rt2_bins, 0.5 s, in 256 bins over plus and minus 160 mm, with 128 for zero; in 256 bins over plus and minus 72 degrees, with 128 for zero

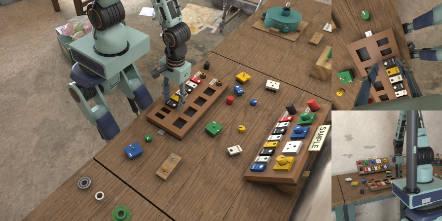R 369 -18 67, 0 0 -100, -100 7 0, 60. Base. Camera 770 -602 777, -41 54 -74, 79 61 2

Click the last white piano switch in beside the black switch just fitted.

0 223 118 139 128 129 39 145 128 128 128
